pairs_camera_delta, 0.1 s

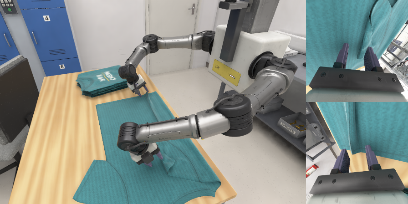R -62 -63 1075, 46 60 65, -81 58 4, 41. L 3 218 683, 46 61 65, 82 -58 -4, 40. Base. Camera 622, 0 -81 -58

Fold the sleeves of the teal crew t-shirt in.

R: position x=-16 y=+1 z=-7 rotation rx=-2.0 ry=-2.9 rz=+4.1 grip=+4 | L: position x=-10 y=-2 z=-7 rotation rx=-2.0 ry=-2.9 rz=+4.1 grip=+5 | base forward=+0 left=+0 turn_left=+0.0
